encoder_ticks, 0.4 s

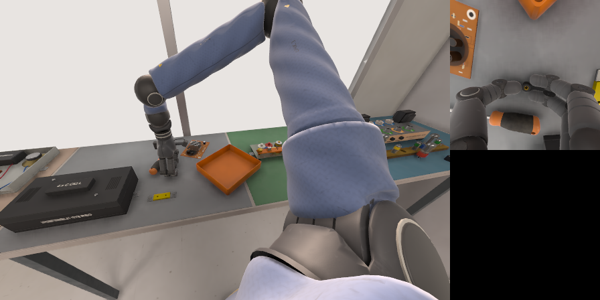R joints -51 144 49 123 -61 18 29, 646 -202 2, 0 -1 -100, -78 62 0, 13, tips 0 -18 159, 15 17 160, -15 17 160. Torso joints 507. Base. Head -40 37. Camera 121 -61 487, 61 -52 -60, -65 -76 0
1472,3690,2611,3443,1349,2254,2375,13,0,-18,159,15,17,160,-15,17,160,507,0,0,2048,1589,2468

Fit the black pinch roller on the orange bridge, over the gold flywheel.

1472,3690,2611,3442,1349,2254,2375,0,0,-13,159,15,9,160,-15,9,160,507,0,0,2048,1590,2468
